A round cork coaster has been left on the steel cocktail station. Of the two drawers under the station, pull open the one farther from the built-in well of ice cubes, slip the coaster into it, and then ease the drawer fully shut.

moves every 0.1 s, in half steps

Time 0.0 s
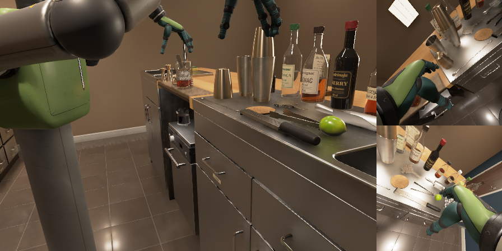C517 R533493408500600500598500520096t515488623i521606624m504606625r487607622l472604602e465489345 L486501522500600500402500481096t515512623i521394624m504394625r487393622l472396602e400471575

hold
Lm500502500
Li498500500m500519499r500511501l500502501
Li496500500m500544485r500542494l502524507
Li495500500m501556462r502564467l506554496
Lm502542456r503552448l507562468
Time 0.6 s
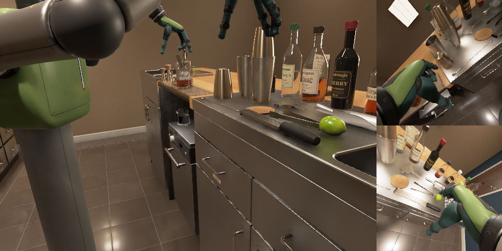C517 R533493408500600500598500520096t515488623i521606624m504606625r487607622l472604602e465489345 L486501522500600500402499481077t515512623i517395624m505447601r488448604l476436606e400471575

Li498500500m502519468r502524454l504539454
Lr501504475l502512462
Lm501502493
Lm500500495r500500498
R496510506502500498500t500506501i500494501m500494500r500494500l500496502 Lr500500498l500500498
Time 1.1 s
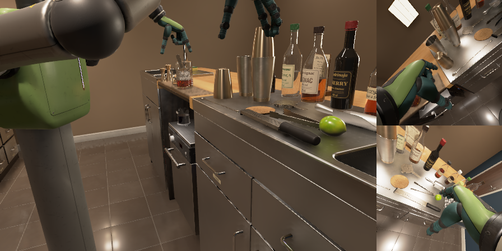C517 R533493408500600500598500520096t515488623i521606624m504606625r487607622l472604602e465489345 L486501522500600500402499481072t515512623i516395624m506457576r490460568l479461561e400471575

R487526517504498496500t500511501i500489501m500488500r500488500l500491504
R476548530507494492500t500511501i500488501m500488500r500488500
R469568542509492489500t500512500i500488500m500488500r500488500
R462580551511492487500t500512500i500489500m500488500r500488500l501495503
R460584553511492487500t500512500i500489500m500488500r500488500l501491503
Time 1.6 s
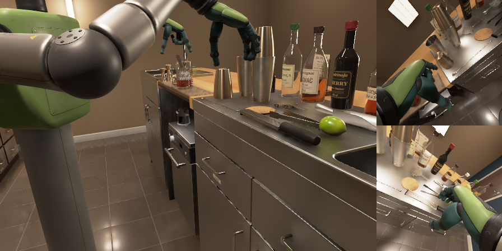C517 R525509419509599508596489525066t515506624i521586626m504587625r488587622l472594607e463502341 L486501522500600500402499481072t515512623i516395624m506456574r490460566l478461560e400471575

R458588555511492487500t500513500i500489500m500488500r500488500l501486503
R458588555513492489500t500511500i500489500m500488500r500489500l500484501
R458588555513492489500t500504500i500498500m500499500r500495500l500492500e478570496
R460586553511492487500t501519497i500490499m500495499r500496500l500494500
R460586553511492487500t500501500i500497500m500497500r500498500l500499500
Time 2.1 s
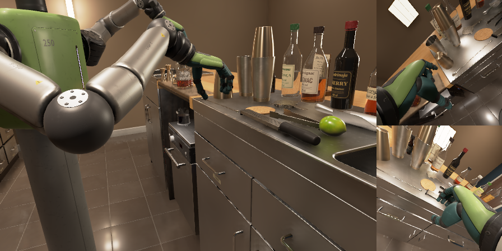C517 R515531432519596519592476530043t515520624i521576626m504578625r488576622l473578609e458522340 L486501522500600500402499481072t515512623i516395624m506456574r490460566l478461560e400471575

R458590555513490487500t500502500m500498500l500498500
R458588555513490487500t499494501m500499500
R458590555513492487500e461576515
R462590553511492485500t500499500m500499500e457574517
R466590550511492485500e450574520
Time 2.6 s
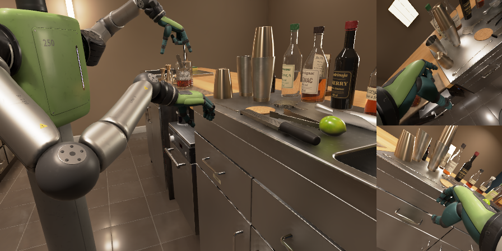C517 R503558450530589533585459534038t515521624i521573626m504574625r488574622l473576609e447544344 L486501522500600500402499481072t515512623i516395624m506456574r490460566l478461560e400471575

R472594548513494485500e444576524
R483598545513496483500e438574527
R493602538511498483500e433572531
R504606532512500481500e427570539
R514604527513502481500
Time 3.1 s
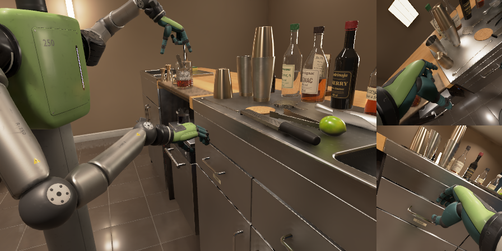C517 R501585461543579544576442530038t515521624i521573626m504574625r488574622l473576609e430564352 L486501522500600500402499481072t515512623i516395624m506456574r490460566l478461560e400471575

R523600520512502481500
R523582512509502485500
R518558505507502490500
R512532501502502494500e471518532
R506512500e491506513
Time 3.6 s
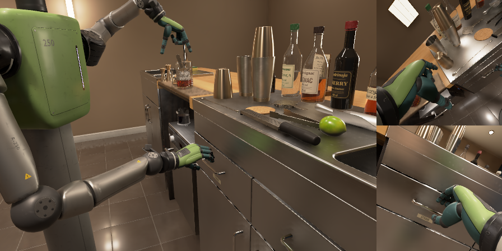C517 R505601464551572548570433526038t515521624i521573626m504574625r488574622l473576609e414575366 L486501522500600500402499481072t515512623i516395624m506456574r490460566l478461560e400471575

Re500500504
hold
hold
hold
R512514507t500503500i500496500m500497500r500496500l500497500
R521530516t500504500m500499500r500495500l500496500
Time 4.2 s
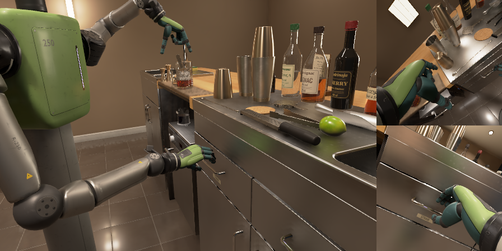C517 R507603465551572548570433526035t515522624i521571626m504572625r488572622l473574609e414576368 L486501522500600500402500481072t515512623i516395624m506456574r490460566l478461560e400471575

R523534520t502519496i500490498m500495499l500496500
R521530518t500502500i500499500m500497500e492506548
R517526515t501512497i500493498m500495499e493504544
R513520513t499492502i500503501m500499501e493504538
R508510507e494502522
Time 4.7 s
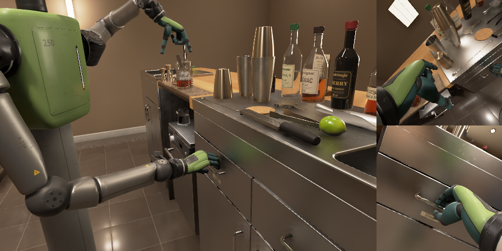C517 R512610469551572548570433526022t516530623i521566625m504568625r488569622l473571609e412577380 L486501522500600500402499481072t515512623i516395624m506456574r490460566l478461560e400471575

Rt499492502e497500508
R500500500i500502500
Rm500501500
hold
Rt500504500i500497500m500497500r500497500l500497500
Rt500506500i500496500m500495500r500495500l500495500
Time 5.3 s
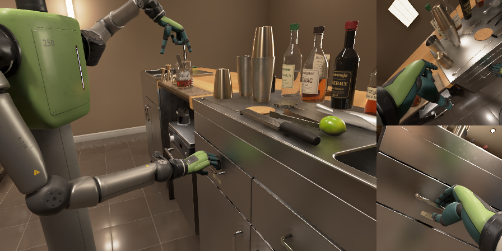C517 R512610469551572548570433525026t515527625i521567625m504567626r488568622l472570609e411578381 L486501522500600500402499481072t515512623i516395624m506456574r490460566l478461560e400471575

Ri500496500m500495500r500495500l500495500
Rt500505500i500495500m500494500r500495500l500495500
Rt500504500i500495500m500495500r500495500l500495500
Rt500504500i500495500m500494500r500495500l500495500
Rt500505500i500495500m500494500r500495500l500495500
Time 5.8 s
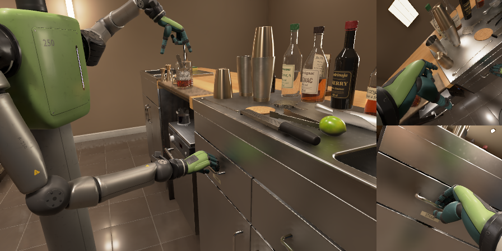C517 R512610469551572548570433525011t515534625i521561626m504559626r488560622l472562609e411578381 L486501522500600500402499481072t515512623i516395624m506456574r490460566l478461560e400471575

Rt500505500i500500499m500494500r500495500l500495500
Rt500505500i500501500m500494500r500495500l500495500
Rt500505500m500494500r500494500l500499500
Rt500505500m500499499r500495500
Rt500504498i500497499m500497498l501498499
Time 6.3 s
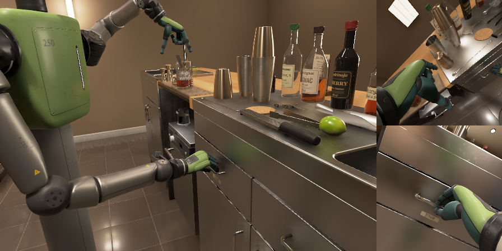C517 R512610469551572548570433526002t515541625i521562626m504554626r487553622l472560610e412578381 L486501522500600500402499481072t515512623i516395624m506456574r490460566l478461560e400471575

Rt502517492i499490496m500494496r500497498
Rt504531482i499482492m501489494r501495498
Rt506538475i499478490m501487492r501494497l501497499 L502500498
Rt505535478m501488494 L513506491494502500500
Rm501490495l501496499 L530512480488506497500
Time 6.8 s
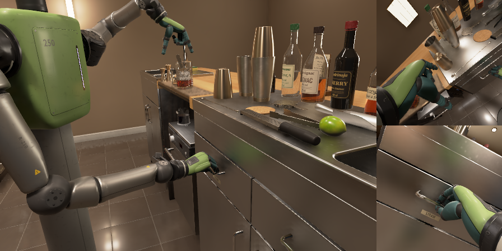C517 R512612469551572547570434526000t516548621i523558624m503547623r488549620l472558609e411578382 L488502521500600497402499482072t515512623i516395624m506456574r490460566l478461560e401472575

Rt504531481i497479491m502493497 L549520468484510497500
Rt504532480 L566526455480512496500
L574530448480516494500
Ri494478490 L577532444484516495500
L575530440490516495500
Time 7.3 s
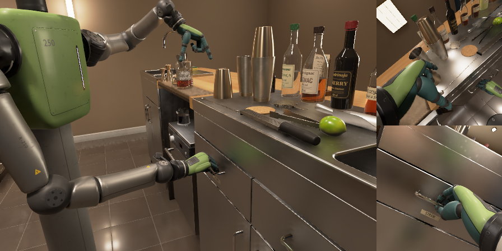C517 R512612469551572547570434526000t516548621i522557624m504547623r488548620l472557609e412578382 L507510507501598481400501495072t515512623i516395624m506456574r490460566l478461560e423487576

R492488501 L575530438494518498500e629624460
R482486495 L573528435500518498500e617600445
R471486490 L571528431504518496500
R459486487t506532478i501479490m501491495l501498500 L570526427508520497500
R447486482e465508461 L568526427510520497500
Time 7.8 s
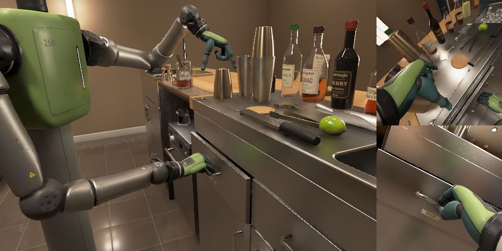C517 R506612467550572547570434526000t517549621i521557624m506547623r488548620l472557609e409578379 L528518489500599483401502514072t515512623i516395624m506456574r490460566l478461560e455513561

R437486479e455510456 L570526427512520497500
R429486479e445510458 L569528431512520497500
R422486476e437508457 L567526431512520497500
R414486473t503533478i496481491r500499500l501498499e429504456 L570528427512520497500
R416486473e427500460 L565536433512518497500
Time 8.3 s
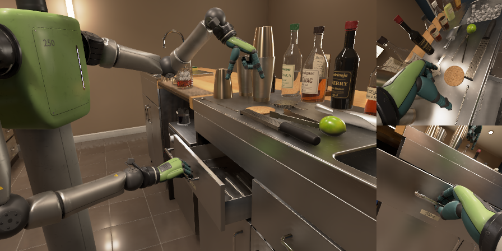C517 R489612461551572547570434526000t518548621i524556624m507547623r488547620l473556609e394580367 L546525471499600494405501531072t515512623i516395624m506456574r490460566l478461560e475518540

R414486473502500498500e427498462 L561548440510516497500
R412486473t503534477i493482490r500498499l501499500e425492462 L545564457506512496500
R414486475e425488464 L526574476504508498500
R414488473e425484464 L511564491
R418488472i500482491m498494496l501500500e431480463 L502540496
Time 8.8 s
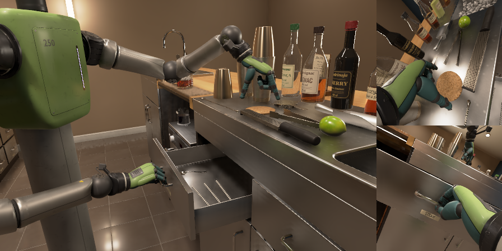C517 R464612452551572547570433526000t517548622i518555624m506545622r488546619l473555609e373578358 L556542461499600500409499541072t515512623i516395624m506456574r490460566l478461560e479523529

R420488474r501499500e441478461 L498520502
R430488477 L498506502
R445488482t505533478i494483492l499499500
R463488489i493485493
R482488495
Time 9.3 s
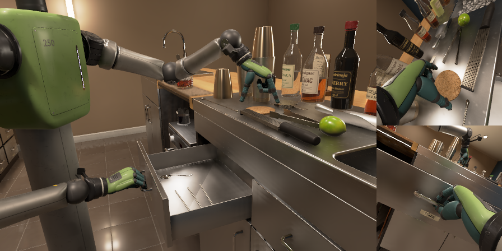C517 R450612447551572547570433525000t516548621i526553623m504542620r489545619l473555609e363574350 L556544461500600500409500541072t515512623i516395624m506456574r490460566l478461560e479525530

R492486499l500499500
hold
Ri495484492l500498500
hold
L500504500
Rt507533478i500483491l500498499 L502508500
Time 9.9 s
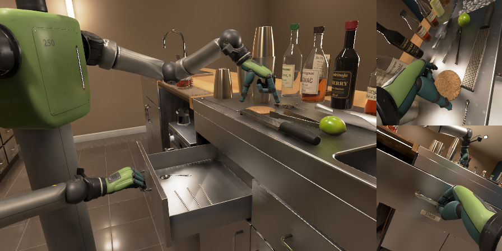C517 R449612447551571548570433525000t514548621i519554624m504543621r489545619l473554609e363573349 L556544461500600500409500540072t515512623i516395624m506456574r490460566l478461560e479525530

L502510498
L502510498
L502510498
L502510500
L502510500
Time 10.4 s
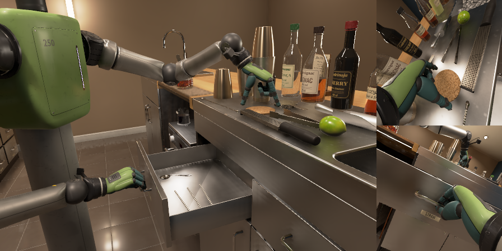C517 R449612447551571548570433526000t514548621i519554623m504543621r489545619l472553609e363573349 L557547461500600500409500541072t515512623i516395624m506456574r490460566l478461560e478526529

L502510498
L502510498
L502510500
L502510500
L500510498
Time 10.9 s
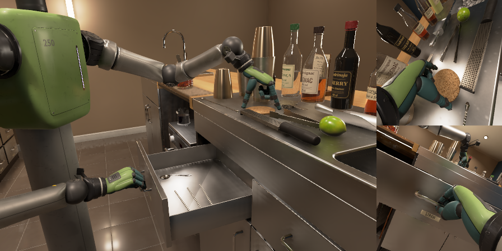C517 R449612447551571548570433526000t514548621i519554623m504543621r489545619l473553609e363573349 L558550461500600500409500540072t515512623i516395624m506456574r490460566l478461560e478527529

L500508500
L500508500
L500508500
L498508500
R500500500500500500500 L500500500
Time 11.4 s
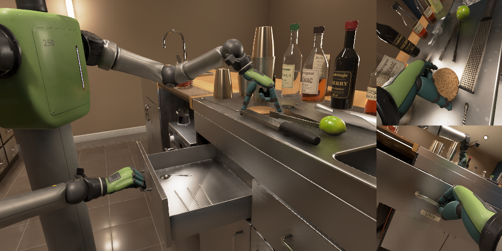C517 R449612447551571548570433526000t514548621i519554623m504543621r489545619l473553609e363573349 L558552461500600500409500540073t515513623i515394624m506456574r490460566l478461560e478528529

hold
hold
Ri501482491
Rm501496498
hold
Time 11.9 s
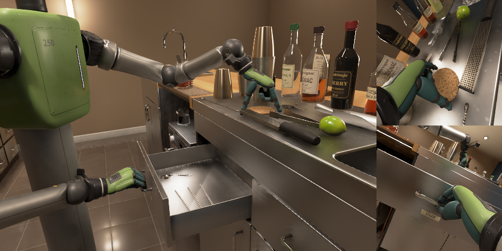C517 R450612447551571548569433526000t515549621i521555624m504543621r489545620l473554609e364573349 L558551461500600500409500540073t515513623i515394624m506456574r490460566l478461560e478528529

hold
L498504500t500499500i499500500
L498510500
L500512500
L500514502t501498501
L498516502
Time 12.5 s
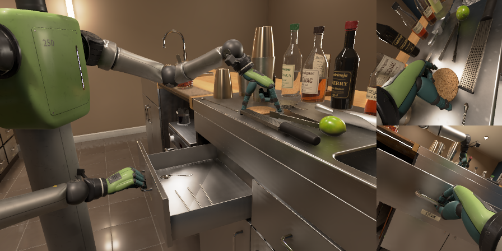C517 R450612447551571548569433526000t515550621i522555624m504543621r489546620l473554609e363573349 L558552461500600500409500541074t514514622i515394623m506456574r490460566l478461560e478528529

Rm501495497 Li501501500
hold
Rt506532479 Lt502497501
Li501502501
Rm499493496 Lt501494502i500510503
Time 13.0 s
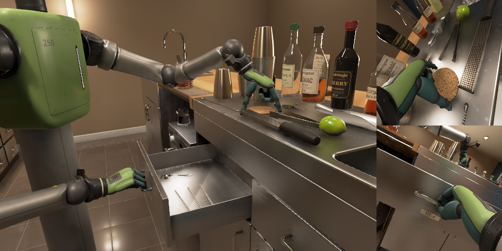C517 R450612447551571548569433526000t517549621i522555624m507544622r489545620l474554609e363573349 L558552461500600500409500540074t515513623i515393623m506456574r490460566l478461560e478528529

L500514500t500494502
Rt505532478 Lt500492502i500508502
Rm501495497 L498514502t500489503i500511503m500500499r500499499l501500499
Lt500488503i500512503m500500497r500500497l501500497
hold
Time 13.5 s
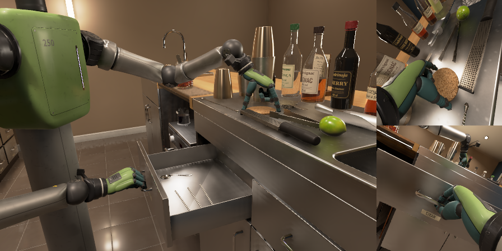C517 R450612447551571548569433526000t515550621i522555624m504543621r489545620l473554609e363573349 L558552461500600499409501540071t515512623i515396624m506456574r490460566l479461560e478528529

Lm500500497r500500497
Rt508531479 Lm500500497r500500497l500500498
Rl499499500
Lm500500497r500499497l500500498
hold
Rl499498500 Lm500500497l500499498
hold
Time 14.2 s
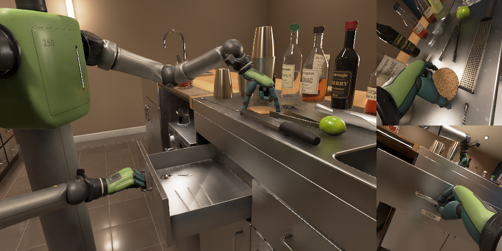C517 R450612447551571548569433526000t515550621i522555624m504543621r489545620l472554609e363573349 L558551461500600499409501540068t514510624i514398625m506456567r490459559l478460554e478528529

Lr500499499
Rt509531479l500497499
Rl500496499
hold
Lt501492502i501508502
L500512502t501493502i501507502m500500501r500500501
L500508502m500500502l500500501
Rm501496498 L498506500t500494502i500506502r500500502
L498504500m500500502l501500502
Rl499497499 L500502500t500495501i500505501m500500502r500501502
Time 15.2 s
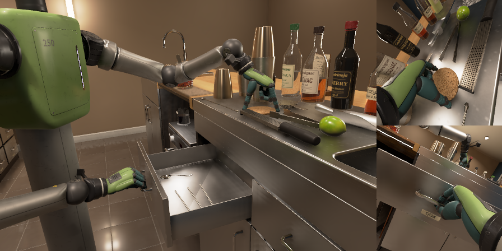C517 R450612447551571548569433527000t515550621i522555624m504543621r489545619l472554609e363573349 L558551461500600500409500540067t515509624i515399625m506456568r490458561l479460555e478528529

L500502500
Rt510531479 Lm500500502l500501501
Li500503500r500500501
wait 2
L498500500
L498498500i500502500
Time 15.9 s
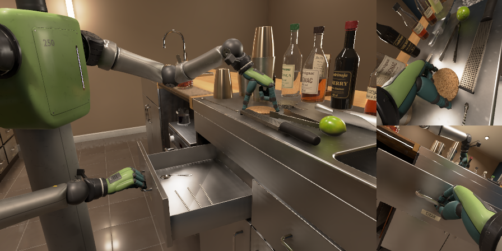C517 R450612447551572548569433527000t515550621i522555624m504543621r489545619l472553609e363573349 L558551461500600500409500540067t514510623i515401626m506456570r490459562l479461556e478528529

Ll500500501
L500496500
L500494500
L500492500
Rl498497500 L500490500
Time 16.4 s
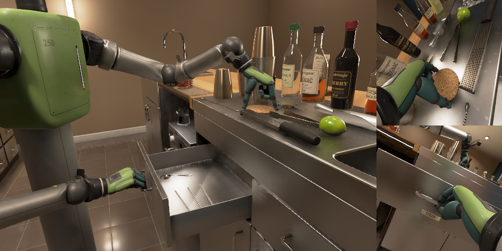C517 R450612447551572548569433527000t515550621i522555624m504543621r489545619l472553609e363573349 L558549461500600500409500540064t515509624i515404626m506456570r490459563l478461557e478527529

L500486500
Rt511531479 L500480500i500498499
Rl499496499 L498476500
L498484500i500497499
Lt500498499i500496498m500500504r500501504l501500502
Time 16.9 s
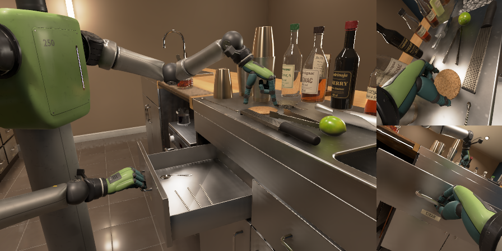C517 R450612447551572548569433527000t515550621i522555624m504543621r489545619l472554610e363573349 L558545461500600500409500541058t515505625i515407627m506456570r490459563l478461557e479525528

hold
Lt500499500
R500500500500500500500 Ll500500501
Li500496498
Rt506531479l500497499 Li500496498
Rr500499500 Lt500498500i500493498m500500499r500499499l500500499
Rm501497499 Lm500500498r500499498
Ri498482491l499496499 Lr500500498l500500498
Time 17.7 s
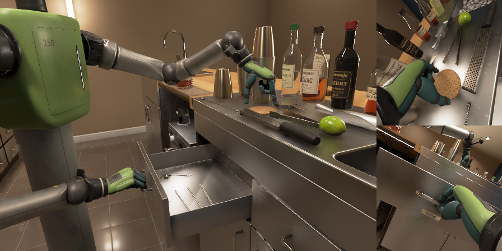C517 R450613448551572548569433528000t515551620i522555624m504543621r489545620l472554610e364573349 L558545461500600500409500540056t515502625i515405627m506456573r491459566l479461559e479525528

Rm501497498r499500500 Lt500502500i500494498l500500499
Rm501496498r500501500l500496499 Lt500507500i500492498m500500501r500500501l500500501
Ri500480490 Lt500510498i500490497m500500502
hold
Rr500498499
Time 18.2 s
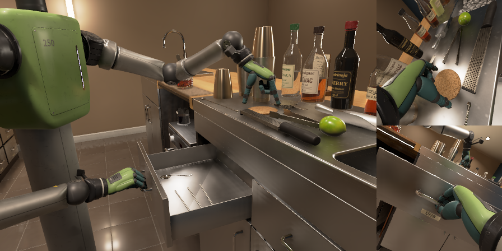C517 R450613447551572548569433528000t516551620i521557624m505543621r489546620l473553610e364573349 L558545461500600500409500540067t515509624i515398625m506456574r491460566l479461559e479525528

Rm500496498r500499499l500496499
hold
Ri497481491r500499500
Rr500500501
Rm500495497
Rt505530479i494484492r500501500
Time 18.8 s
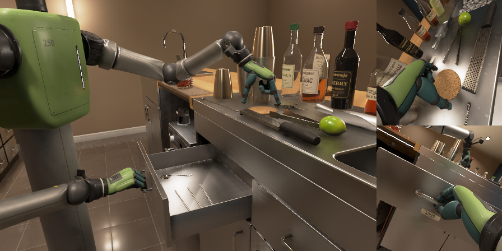C517 R450613447551572548569433528000t517551620i526554624m505543621r488545620l474553610e364573349 L558545461500600500409500540071t515512623i515396624m506456574r491459566l479461559e479525528

Rr500502500
Rm500496498r500501500l499496499
Rt506530480i500479490m500498500r500499500l500496498
Rm500497499
hold
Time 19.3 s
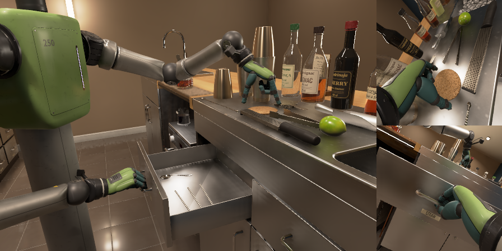C517 R450613448551572548569433528000t516552620i523555624m505542620r488545620l473552609e364574349 L558545461500600500409500540071t515512623i515396624m506456574r491459566l479461559e479525528

Ri497482491m500498500l499496499
hold
hold
Ri503478489m501499500r500501500
Rr499500500l501496499
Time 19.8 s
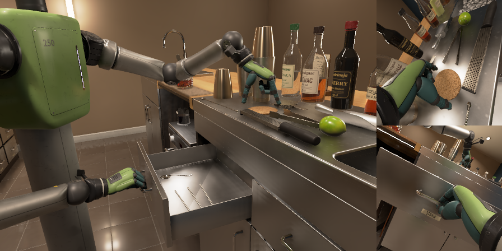C517 R450613448551572548569433528000t515552620i518558625m504542621r488545620l473552609e364574349 L558545461500600500409500540071t515512623i515396624m506456574r491459566l479461559e479525528

Rr500499500
Ri497481491m500496498
Rr500501501
Rm500495497r500502501
Ri498479490 L502502500
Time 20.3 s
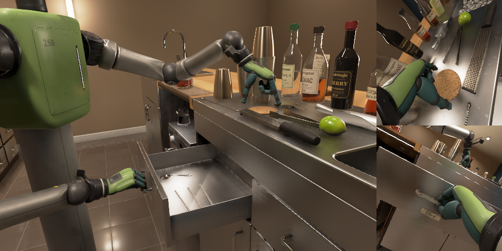C517 R450613447551572548569433528000t517552620i521557625m505541620r488545620l474552609e364574349 L558545461500600500409500540071t515512623i515396624m506456574r491459566l479461559e479525528

Rm500497499 L504506498
Rm500500502r500500499l500496498 L504508496
Rm500502502r500499499 L504508496
L504508498
Ri501478489m500501501r500498499 L504508498
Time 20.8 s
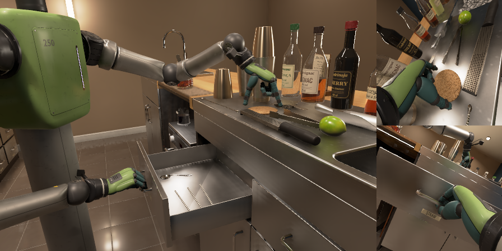C517 R450613448550572548569433528000t515552620i518558625m505541619r488546620l473551608e364574349 L559547460500600500409500541071t515512623i515396624m506456574r491459566l479461559e479526527

L504508498
L502508500
Ri498480490m500500501r500500501l499497499 L500508500
Ri497481491r500501501 L498508500
L498508500
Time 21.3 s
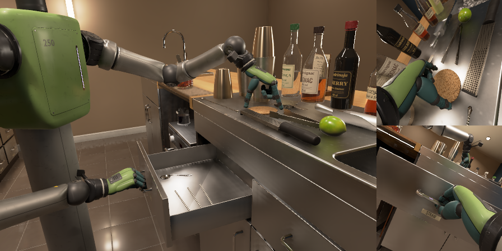C517 R450613448551572548569433528000t515552620i521557625m505541619r488545620l474552608e364574349 L559549460500600500409500541071t515512623i515396624m506456574r491459566l479461559e479527527

Ri499479490r500503501l500497499 L500508500
Rr500502500l499497499 L500508500
Rr500501500 L500508500
Ri497481490r500497498 L500508500
L500510500
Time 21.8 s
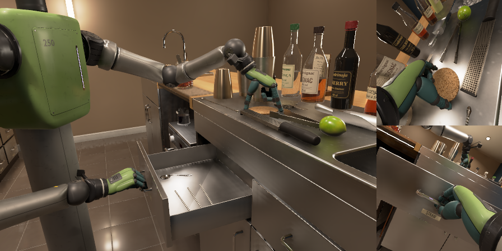C517 R450613448551572548569433528000t516552620i523555624m505541620r488546620l474552608e364574349 L560551460500600500409500540071t515512623i515396624m506456574r491459566l479461559e478528527

Ri497482491 L498510500
R500500500500500500500t506529480m500500501 L500498500i501498499
Rt505529480r500500501 L500498500
Ri502477489m500501502 Lt501500500
Rr500501501
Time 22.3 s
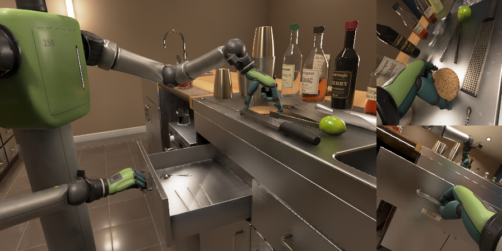C517 R450613448551572548568433529000t515552620i517558625m505541619r488544619l474551608e364574349 L560551460500600500409500540071t515512623i515397624m506456574r491459566l479461559e479528527

Ri502477489r500503501 Li500496499
hold
Rr500501500 L500504500i500496498
Rr501497499 L500508500
L500510500
